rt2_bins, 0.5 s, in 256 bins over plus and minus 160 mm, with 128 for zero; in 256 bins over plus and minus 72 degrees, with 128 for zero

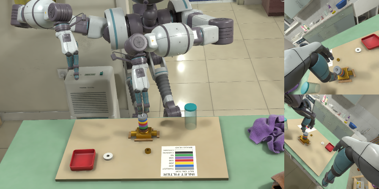R 603 -438 292, 0 0 -100, 100 0 0, 83, tips 21 -14 152, 22 126 154, 8 54 93. L 806 -193 181, 0 0 -100, -100 -1 0, 56, tips 21 -20 153, 34 -96 155, 9 -96 154. Camera 2145 -396 1103, -83 13 -54, 20 98 -8

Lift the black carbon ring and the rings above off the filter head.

0 128 128 128 128 128 128 77 128 128 128 128 128 128 128 128 128 127 128 85 128 128 128 152 128 125 128 128 130 128 128 130 128
